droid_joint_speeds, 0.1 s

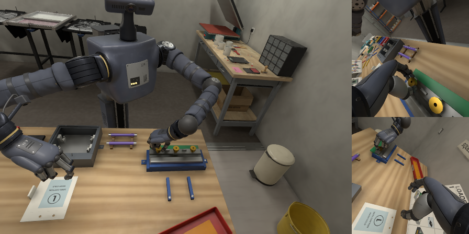R joints 122 115 -99 118 107 -82 -32, 327 -463 200, 0 0 -100, 80 60 0, 62, tips 15 8 125, 24 86 125, 6 86 125, -10 40 66, -22 39 60. L joints 79 4 -90 81 116 -83 -84, 380 -95 66, -1 0 -100, 93 38 -1, 21, tips 15 -29 124, 23 -65 125, 7 -64 125, -10 -43 56, -22 -42 51. Torso joints 698. Base. Camera 733 -495 670, -46 64 -61, 74 66 13

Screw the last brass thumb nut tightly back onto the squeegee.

[0.00, 0.00, 0.00, 0.00, 0.00, 0.00, 0.00, 0.35, 0.000, 0.000, 0.000, 0.000, 0.000, 0.000, 0.000, 0.000, 0.000, 0.000, 0.000, 0.000, 0.000, 0.000, 0.000, 0.07, -0.61, -0.11, -0.56, -0.18, -1.04, -1.64, 0.94, 0.000, 0.000, 0.000, 0.000, 0.000, 0.000, 0.000, 0.000, 0.000, 0.000, 0.000, 0.000, 0.000, 0.000, 0.000, 0.000, 0.000, 0.000, 0.00]
